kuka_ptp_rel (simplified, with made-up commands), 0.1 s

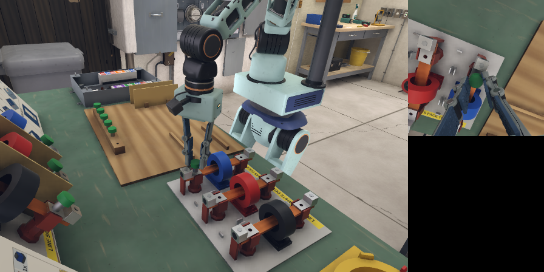R joints -51 41 -33 95 27 52 152, 495 242 103, 0 0 -100, 57 -82 0, 25. Torso joints 411. Base. Camera 816 727 491, -50 -72 -48, -83 55 5

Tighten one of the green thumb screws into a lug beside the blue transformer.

GRIP(35.5)
